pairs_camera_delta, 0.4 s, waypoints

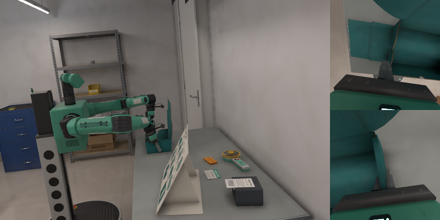R -36 265 1793, 42 88 20, 7 19 -98, 9. L -99 121 2056, 7 98 18, 5 18 -98, 0. Base. Camera 647, -9 -97 -21

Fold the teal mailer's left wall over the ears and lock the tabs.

R: position x=+4 y=+24 z=+3 rotation rx=-0.5 ry=+0.7 rz=-2.4 grip=-2 | L: position x=+31 y=-14 z=+99 rotation rx=+0.1 ry=+0.0 rz=-0.1 | base forward=+0 left=+0 turn_left=+0.0
